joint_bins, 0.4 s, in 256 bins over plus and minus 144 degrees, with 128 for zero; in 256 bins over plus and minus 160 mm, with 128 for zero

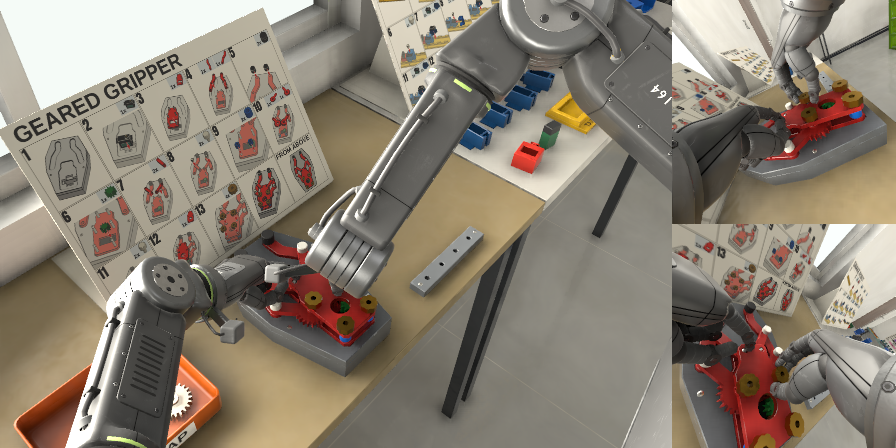R joints 120 7 -134 108 86 -78 147, 490 -91 77, 3 -4 -100, 58 -81 5, 20, tips 10 23 104, 19 56 106, 5 56 105, -8 35 51, -18 34 47. L joints 81 26 -96 74 132 -48 -48, 539 -16 55, -21 -26 -94, -21 95 -21, 0, tips 28 -65 79, 24 -92 102, 5 -34 54, -8 -31 49, -19 -31 46. Torso joints 605. Base. Camera 199 316 701, 40 -56 -72, -80 -59 1

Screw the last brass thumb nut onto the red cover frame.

130 140 126 139 105 144 104 80 129 126 128 128 129 128 128 129 128 128 127 131 128 127 130 128 128 128 128 128 128 128 0 128 128 128 128 128 128 128 128 128 128 128 128 128 128 128 128 128 128 128
